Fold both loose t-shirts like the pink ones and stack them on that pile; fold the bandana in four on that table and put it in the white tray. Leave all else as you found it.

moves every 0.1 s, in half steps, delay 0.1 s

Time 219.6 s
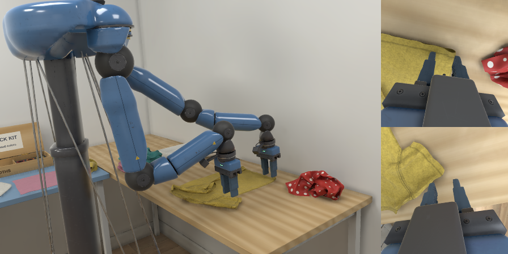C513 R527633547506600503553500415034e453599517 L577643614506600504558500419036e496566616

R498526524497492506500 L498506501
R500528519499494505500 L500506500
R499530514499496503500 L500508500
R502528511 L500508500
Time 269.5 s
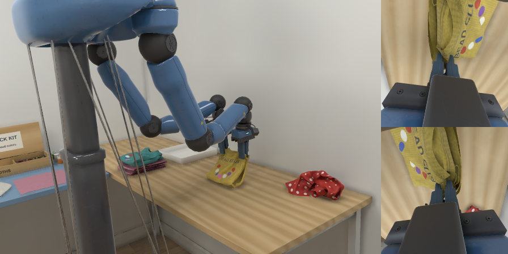C513 R548620616499599511581494559008e502579549 L530620641509600498419506442009e453579618

R466466485508504490500 L470466488508504490500
R459466489507506491500 L464466494507508489500
R451468496508508493500 L459466501507508491500
R448470503509510492500 L456468508507508491500
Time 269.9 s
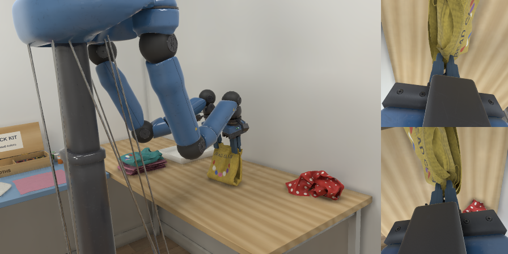C513 R540612613507598518582484555008e494584543 L523612638517599503417516446009e444583614

R447474508508510490500 L454474513507510491500
R444480512507508491500 L455482518508510490500
R447488513506508494500 L458490520508510493500
R452496512505510497500 L462496518504510495500
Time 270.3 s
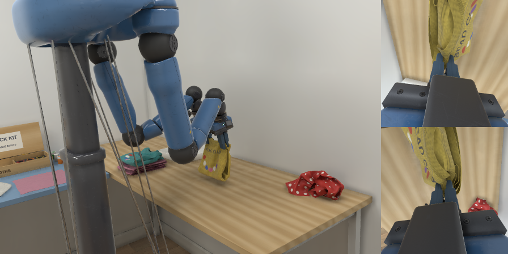C513 R528607615515596523584476548008e487586538 L513607641524597507415524453009e434587612

R451500515503512498500 L463498520503510498500
R452500517502512499500 L462500522502512499500
R451498520502510499500 L461500525502512499500
R449498523502510499500 L461500528502512499500
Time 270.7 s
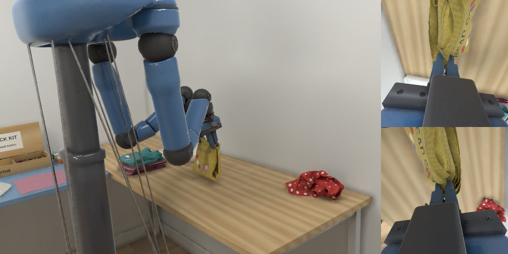C513 R517607618518595523588473540008e483587537 L505607646526596507412526461009e427588611

R448500526502512499500 L459500529502512499500
R449500528502512499500 L458500532502512499500
R448500531502512499500 L460500535502512499500
R449498532500512500500 L463498536502510499500
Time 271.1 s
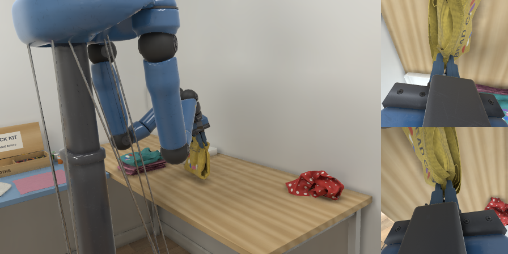C513 R506607624522595523591472532008e481586540 L495607653528596505409528469009e422589610

R456498531500510500500 L467498534502510499500
R462500530502508499500 L470500532502508499500
R469500523502506499500 L478500525500506500500
R480498514500504500500 L485500518501506502500
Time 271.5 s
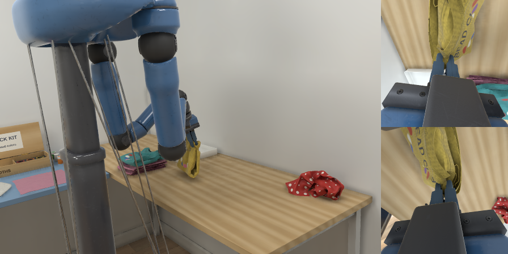C513 R496607631524595522592471525008e478585545 L488607660529596504407529476008e420589610

R492498507501502502500 L493500509
R497500502
hold
hold
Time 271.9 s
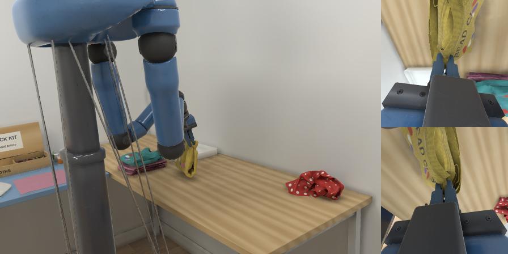C513 R494607633524595522593472523008e477584547 L487607662528596504407528478008e420589611

R500498500
R500492500e500492500 L500492500e499492498
R500478500e500478500 L500478500e499478498
R500462500e500464500 L500462500e500464500
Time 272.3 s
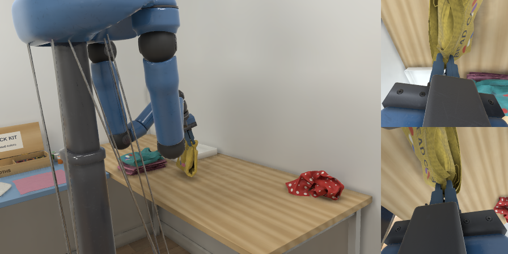C513 R494606633524595522593472523008e477584547 L487606662528596504407528478008e420588611

R502452499e499458503 L500450500e501458502
R501446497e500456504 L499446498e502458503
R499450498e499458503 L499452498e501458502
R498458501e498458501 L500458500e500460500
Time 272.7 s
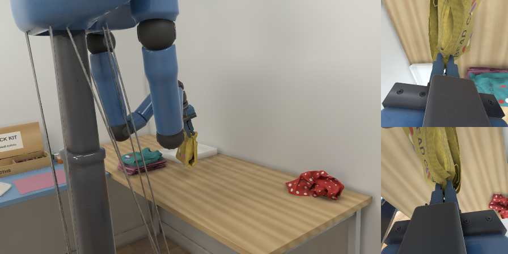C513 R494595632524595522593472523008e477575548 L487595662528596504407528478008e420580612

R500462500e500460500 L500460500e499460498
R500462500e499460498 L500462500e499460498
R500462500e499460498 L500464500e496460498
R500470500e500460496 L500472500e494460494
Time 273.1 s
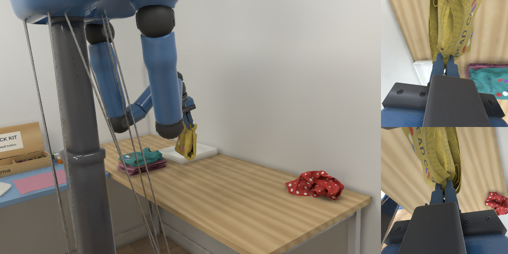C513 R494586633524595522593472523008e477566548 L487586662528596504407528478008e420570612

Re500476496 L500484500e495476496
hold
hold
R500496500 L500498500
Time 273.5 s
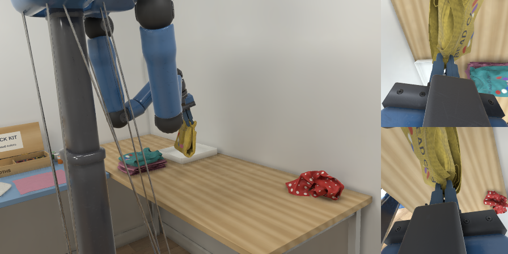C513 R494584632524595522593472523008e477560547 L487583662528596504407528478008e420565611

hold
hold
hold
hold
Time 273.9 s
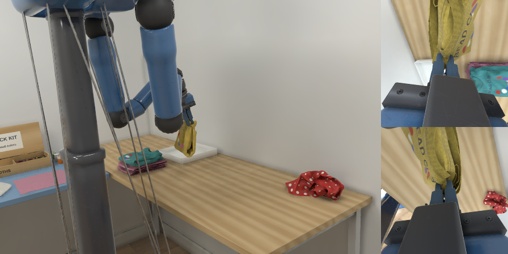C513 R494583633524595522593472523008e477560547 L487583662528596504407528478008e420565611

hold
hold
hold
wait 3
B499504505
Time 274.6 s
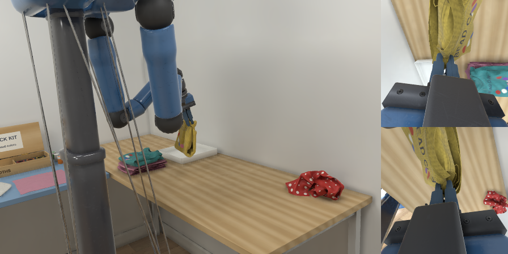C513 R494583633524595522593472523008e477560547 L487583662528596504407528478008e420565611

B496512516
B493521530
B491529542
B489535550
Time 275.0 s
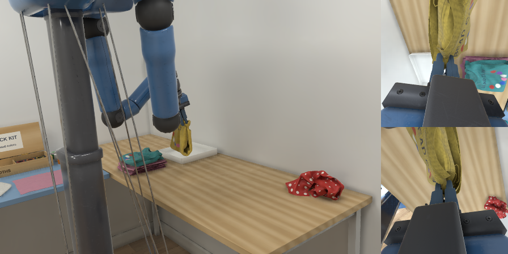C513 R485583640521595524591472529008e473560552 L476583669527596506408528472008e413565613

B487539556
B486540558
B486539557
B487536553
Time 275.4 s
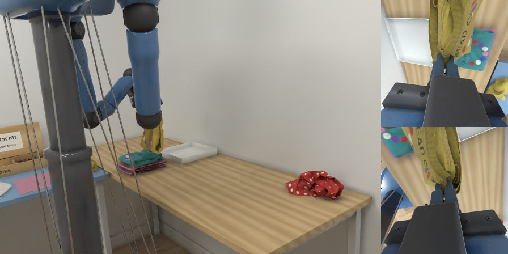C513 R451584660518595526585472545008e458560570 L437584686527596510415528456008e388565620

B489531546
B492523535
B495515523
B498506510
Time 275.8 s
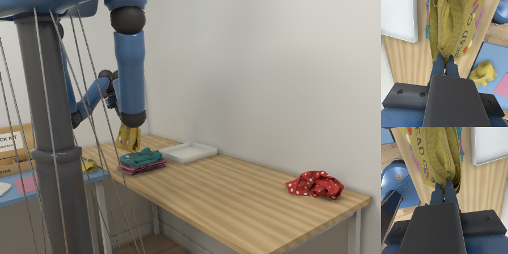C513 R425583668515595528578471555008e442560582 L408583693526596513421529446008e366565622

hold
hold
hold
hold
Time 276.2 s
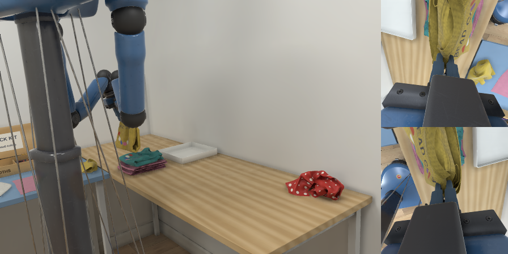C513 R425583668514595529578472556008e440560583 L408583693525596514421528445008e363565621

hold
B500500500
hold
hold
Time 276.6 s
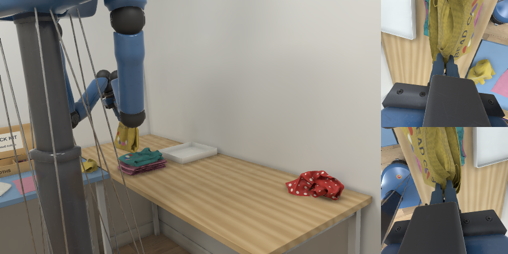C513 R424583669514595529578471556008e440560583 L407583694525596514421529445008e363565621

hold
hold
hold
hold
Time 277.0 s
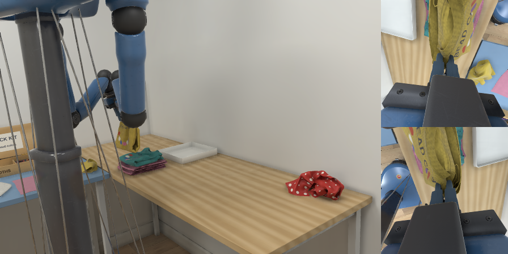C513 R425583668514595529578472556008e440560583 L408583693525596514421528445008e364565621

R497510502 L497510502
R498522501498500501500 L498522501
R499532503497500499500 L498532501498498501500
R498538504497500499500 L498538504
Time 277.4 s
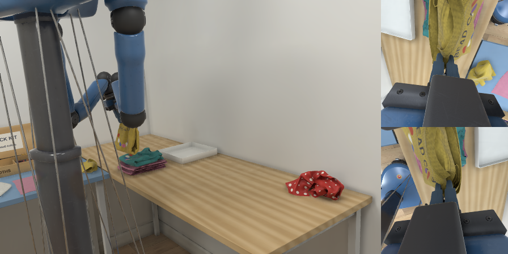C513 R424587669514595528578472556008e441561582 L407587694525596513421528445008e363565620

R496538505497500499500 L497538506497500499500
R498534504496500500500 L496536505496500500500
R500528504497500502500 L499530503497498502500
R505524504498502504500 L504524502497498502500
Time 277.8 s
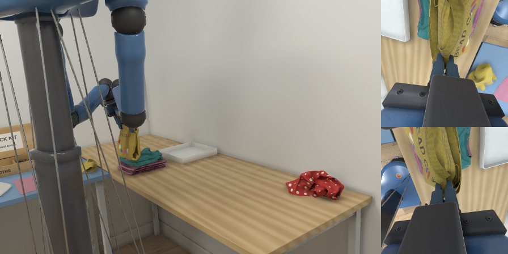C513 R424595670514596525578474557008e441561582 L406595695524596511421526444008e362565619

R514520508496500505500 L514518508498500504500
R524516514496500505500 L523516515497500506500
R529514522497500506500 L529514522495500508500
R533514525495500508500 L535514524494500506500
